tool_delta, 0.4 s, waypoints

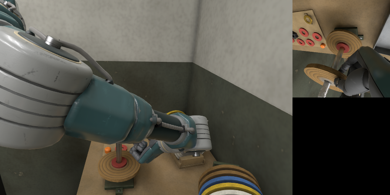R -29 316 494, -75 -4 66, -3 100 2, 0, tips 15 37 124, 16 57 125, 7 45 63, -10 43 56, -22 42 51. Base. Camera 527, 1 36 93, 100 -4 0

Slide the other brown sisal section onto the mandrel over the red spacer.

R501572497500500500500t503524490i505476489m500500500r500500500l500500500 B500500500
